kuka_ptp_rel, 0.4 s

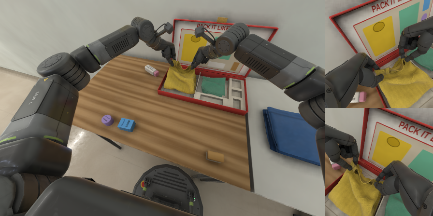R joints 95 23 -79 77 68 -60 60, 655 -4 103, -5 38 -92, 100 8 -2, 0, tips 15 41 123, 17 55 124, 7 46 63, -10 43 56, -22 42 51. L joints 96 33 -80 72 89 -57 29, 664 101 103, -13 -36 -93, -96 27 3, 0, tips 15 -40 123, 17 -54 124, 7 -45 63, -10 -43 56, -22 -42 51. Torso joints 185. Base. Camera 149 20 454, 53 16 -83, 24 -97 -4

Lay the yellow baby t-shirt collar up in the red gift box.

R: PTP_REL {A1 -1.60, A2 0.08, A3 -2.28, A4 -0.78, A5 -4.95, A6 5.93, A7 -0.41}
L: PTP_REL {A1 -2.77, A2 -0.49, A3 -0.20, A4 -0.34, A5 -3.70, A6 6.57, A7 -1.83}
SET_torso({t1 1.7})
